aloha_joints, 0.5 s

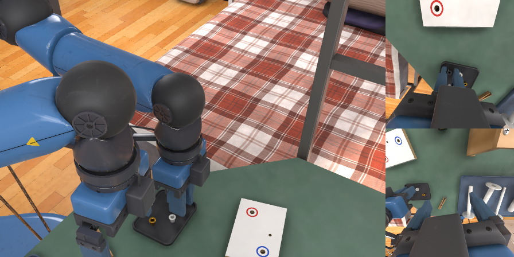R joints -21 17 93 0 -110 21, 504 -50 839, 0 0 -100, 0 -100 0, 94. L joints -13 15 76 0 -91 8, 516 112 726, 0 0 -100, -10 -100 0, 17. Torso joints 658. Camera 708 -318 1313, -28 70 -66, 93 37 0
[-0.234, 0.264, 1.321, 0.000, -1.586, 0.136, 0.18, -0.373, 0.305, 1.619, 0.000, -1.923, 0.373, 1.00, 0.658]

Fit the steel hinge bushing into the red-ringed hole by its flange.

[-0.233, 0.266, 1.309, 0.000, -1.577, 0.136, 0.00, -0.373, 0.305, 1.618, 0.000, -1.923, 0.373, 1.00, 0.658]
